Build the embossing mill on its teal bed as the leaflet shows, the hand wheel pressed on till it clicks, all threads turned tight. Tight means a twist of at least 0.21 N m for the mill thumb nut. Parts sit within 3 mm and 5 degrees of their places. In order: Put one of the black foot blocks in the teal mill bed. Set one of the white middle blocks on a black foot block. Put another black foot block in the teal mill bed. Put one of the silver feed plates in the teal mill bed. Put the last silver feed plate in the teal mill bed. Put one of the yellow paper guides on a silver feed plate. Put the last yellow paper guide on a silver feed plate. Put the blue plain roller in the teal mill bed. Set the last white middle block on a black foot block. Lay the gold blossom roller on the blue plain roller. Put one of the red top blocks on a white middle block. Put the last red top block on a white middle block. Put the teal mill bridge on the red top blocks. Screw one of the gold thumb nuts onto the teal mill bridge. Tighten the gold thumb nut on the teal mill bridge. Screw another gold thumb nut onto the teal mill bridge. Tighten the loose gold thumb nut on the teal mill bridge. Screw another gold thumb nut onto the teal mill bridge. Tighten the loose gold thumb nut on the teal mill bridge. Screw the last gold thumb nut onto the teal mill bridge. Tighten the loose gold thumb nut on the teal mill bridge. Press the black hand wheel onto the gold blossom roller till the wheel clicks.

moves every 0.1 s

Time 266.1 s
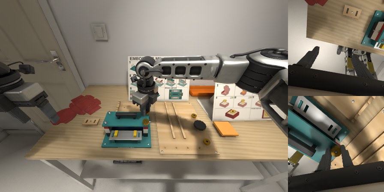C537 R504583329500600500570500572025e572520305 L418562302500600500600500500087e374526248 E500537

R502500500500553500500
R502500500499553500500
R501500500499552500500
R501500500500551500500
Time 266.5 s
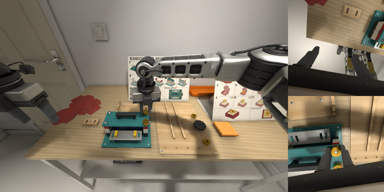C537 R504583329500600500600500503025e571518304 L418562302500600500600500500087e374527248 E500537

R501500500500541500500
R501500500500528500500
R501500500500521500500
R501500500500519500500
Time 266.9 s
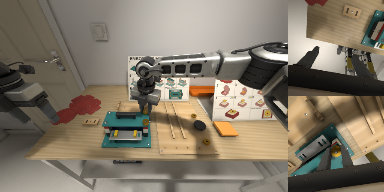C537 R504583329500600500590500457025e571517304 L418562302500600500600500500087e374527248 E500537

R501500500500519500500
R501500500500519500500
R501500500500519500500e500495499
R501500500500520500500
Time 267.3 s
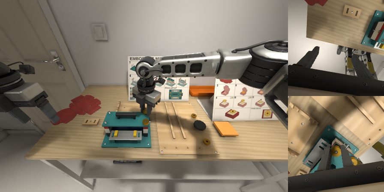C537 R504583329500600500576500435025e571516304 L418562302500600500600500500087e374527248 E500537

R501500500500520500500
R501500500500520500500
R500500500500520500500
R500500500500519500500
